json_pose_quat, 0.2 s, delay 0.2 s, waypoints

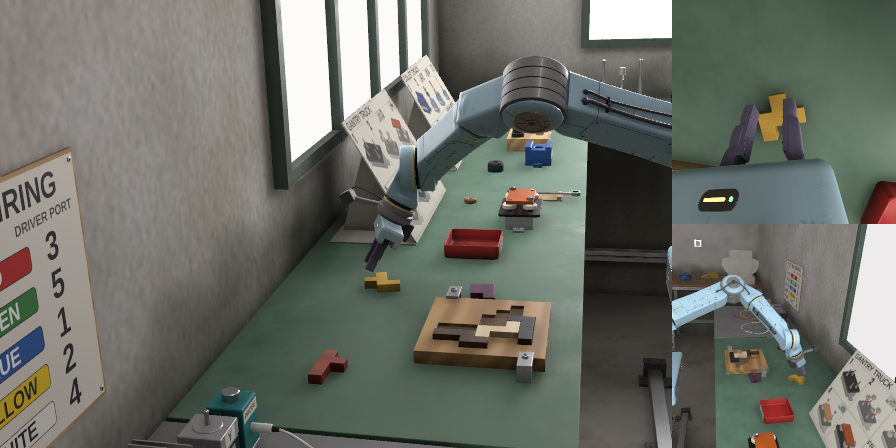R 718 -15 53, 47 12 -88, 26 -97 0, 30. Base. Camera 344 1582 638, 25 -92 -30, -97 -25 -5
{"arm": {"position": [0.718, -0.015, 0.053], "rotation": [0.032, -0.960, -0.127, -0.247], "gripper": 0.030}, "base": [0.000, 0.000, 0.000]}

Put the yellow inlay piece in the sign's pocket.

{"arm": {"position": [0.721, -0.016, 0.027], "rotation": [0.033, -0.961, -0.124, -0.244], "gripper": 0.029}, "base": [0.000, -0.001, 0.000]}
